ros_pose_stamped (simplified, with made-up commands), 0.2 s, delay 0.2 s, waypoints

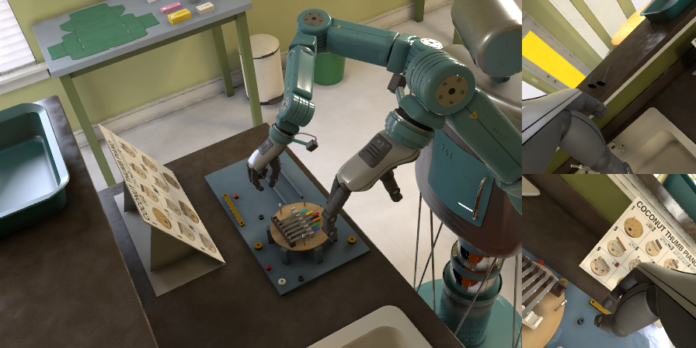R 522 -263 138, 3 0 -100, 99 -10 3, 4, tips 15 33 124, 16 61 126, 7 44 74. L 564 240 524, 0 0 -100, -100 0 0, 96, tips 15 12 123, 21 -106 124, 4 -106 125. Base. Camera 876 701 1137, -25 -69 -68, -89 44 -13
right_pose: {position: {x: 0.5222, y: -0.2631, z: 0.1376}, orientation: {x: 0.743, y: 0.669, z: 0.012, w: 0.010}}
right_gripper: {position: 0.0042}
right_thumb: {thumb_x: 0.0148, thumb_y: 0.0330, thumb_z: 0.1245}
right_index: {index_x: 0.0156, index_y: 0.0608, index_z: 0.1256}
right_middle: {middle_x: 0.0066, middle_y: 0.0436, middle_z: 0.0739}
left_pose: {position: {x: 0.5636, y: 0.2399, z: 0.5244}, orientation: {x: 0.707, y: -0.707, z: 0.000, w: 0.001}}
left_gripper: {position: 0.0960}
left_thumb: {thumb_x: 0.0152, thumb_y: 0.0120, thumb_z: 0.1231}
left_index: {index_x: 0.0212, index_y: -0.1056, index_z: 0.1242}
left_middle: {middle_x: 0.0041, middle_y: -0.1062, middle_z: 0.1253}
base: {forward: 0.0000, left: 0.0000, turn_left: 0.000}

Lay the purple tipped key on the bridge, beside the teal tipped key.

right_pose: {position: {x: 0.4968, y: -0.3599, z: 0.1259}, orientation: {x: 0.731, y: 0.682, z: 0.009, w: 0.007}}
right_gripper: {position: 0.0046}
right_thumb: {thumb_x: 0.0156, thumb_y: 0.0338, thumb_z: 0.1247}
right_index: {index_x: 0.0155, index_y: 0.0610, index_z: 0.1256}
right_middle: {middle_x: 0.0066, middle_y: 0.0435, middle_z: 0.0739}
left_pose: {position: {x: 0.5640, y: 0.2390, z: 0.5245}, orientation: {x: 0.707, y: -0.707, z: 0.000, w: 0.000}}
base: {forward: -0.0003, left: -0.0005, turn_left: 0.000}
